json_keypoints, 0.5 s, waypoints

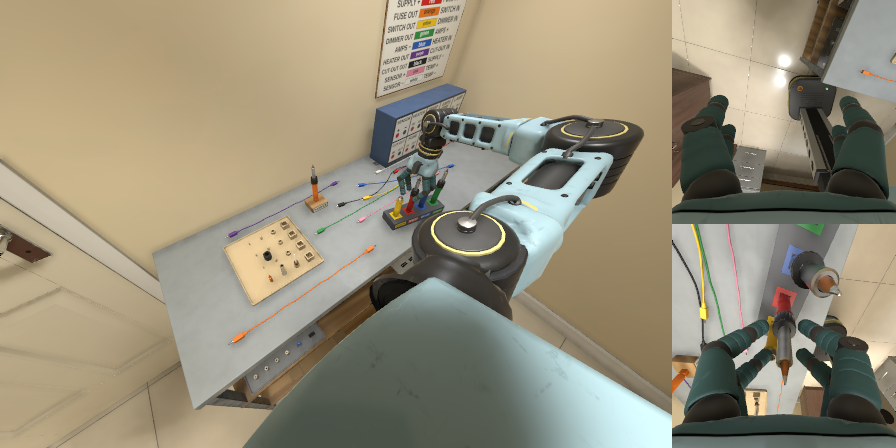R 245 -645 134, 1 10 -100, -99 14 0, 29, tips 19 -23 131, 19 22 131, -19 22 131, -19 -22 131. L 390 268 328, 0 0 -100, 0 -100 0, 112, tips 19 66 131, 19 -66 131, -19 -66 131, -19 66 131. Base. Head -52 50. Camera 100 -62 619, 40 -51 -76, -78 -62 0
{"right": {"points": [243.7, -656.2, 253.1, 269.2, -648.0, 133.6, 220.9, -641.1, 133.8], "thumb": [18.7, -22.8, 131.3], "index": [18.6, 22.3, 131.3], "middle": [-18.6, 22.0, 131.1], "ring": [-18.6, -21.7, 130.7]}, "left": {"points": [390.7, 268.3, 447.7, 390.5, 202.4, 327.7, 390.4, 334.1, 327.7], "thumb": [18.6, 66.1, 131.0], "index": [18.6, -66.1, 131.0], "middle": [-18.6, -66.1, 131.0], "ring": [-18.6, 66.1, 131.0]}, "base": [0.0, 0.0, 0.000], "head": [-0.901, 0.864]}

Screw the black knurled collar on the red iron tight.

{"right": {"points": [239.5, -656.2, 253.3, 246.2, -636.7, 133.9, 218.2, -656.4, 134.0], "thumb": [18.7, -14.2, 128.3], "index": [18.6, 10.3, 127.3], "middle": [-18.6, 10.5, 127.1], "ring": [-18.6, -11.4, 127.2]}, "left": {"points": [391.1, 268.5, 447.5, 390.8, 202.6, 327.5, 390.7, 334.3, 327.5]}, "base": [0.0, -0.1, 0.000], "head": [-0.899, 0.865]}
